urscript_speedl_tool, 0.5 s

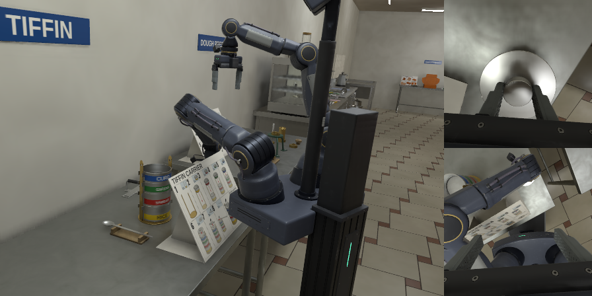R 28 146 1468, 0 100 0, 76 0 65, 110. L -13 645 1597, 0 100 0, 12 0 99, 42. Base. Camera 684, 2 26 96, 100 -7 0

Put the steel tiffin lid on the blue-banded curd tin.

speedl(in_tool([0.000, -0.001, 0.000, 0.00, 0.00, 0.00]), a=5) # right
rq_move(0) # right
speedl(in_tool([0.060, -0.073, -0.197, -0.01, 0.00, 0.10]), a=5) # left
rq_move(179) # left
set_base([0.000, 0.000, 0.000])
